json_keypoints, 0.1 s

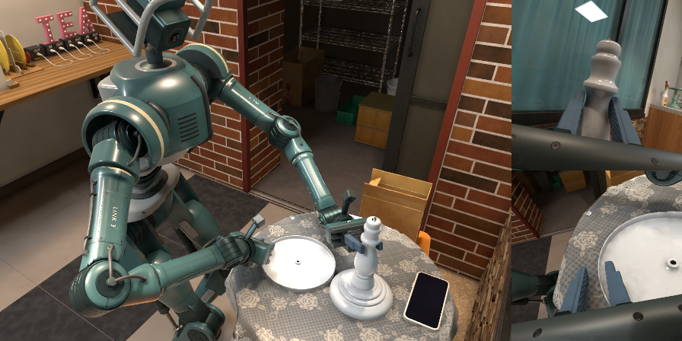R 334 -82 784, 23 81 -54, 96 -28 -1, 24. L 596 -167 919, 46 -81 36, -87 -50 0, 33. Base. Camera 542 -892 1562, -23 81 -54, 96 27 -1
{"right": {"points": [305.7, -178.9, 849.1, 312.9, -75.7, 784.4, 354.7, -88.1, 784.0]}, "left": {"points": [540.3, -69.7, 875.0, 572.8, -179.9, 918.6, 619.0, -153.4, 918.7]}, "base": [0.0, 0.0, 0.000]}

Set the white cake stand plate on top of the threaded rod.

{"right": {"points": [305.7, -178.9, 843.1, 312.9, -75.7, 778.4, 354.7, -88.1, 778.0]}, "left": {"points": [540.3, -69.5, 875.0, 577.0, -177.5, 918.4, 614.9, -155.7, 918.5]}, "base": [-0.1, 0.0, 0.000]}
